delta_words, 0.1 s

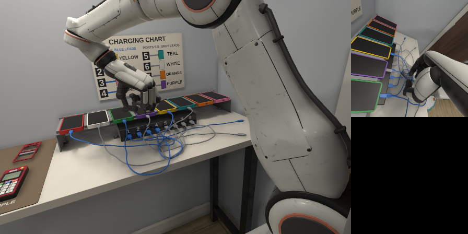R -136 223 640, -5 99 10, 100 5 5, 4, tips 25 48 154, 25 85 157, 9 62 105, -14 57 94, -30 56 85. Base. Camera 343, -2 36 93, 100 7 0

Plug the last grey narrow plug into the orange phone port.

R right 29 down 2 away 1 tipaway 1 cw 10 tipright 1 open 1t500499501i500499500m500500500r500500500l500500499 B500500500
